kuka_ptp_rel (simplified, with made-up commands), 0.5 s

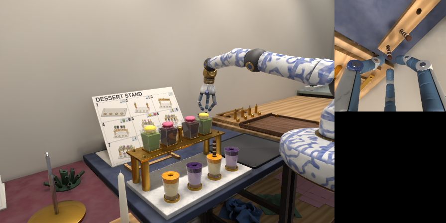R joints -1 71 -33 32 32 73 -24, 744 -86 120, 15 -2 -99, 98 15 14, 26, tips 0 -21 146, 18 10 146, -18 10 146. Torso joints 525. Base. Camera -156 869 399, 78 -58 -22, -60 -80 -4

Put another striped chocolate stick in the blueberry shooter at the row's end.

PTP_REL {A1 -0.09, A2 0.60, A3 0.51, A4 1.15, A5 0.26, A6 -1.64, A7 -0.45}
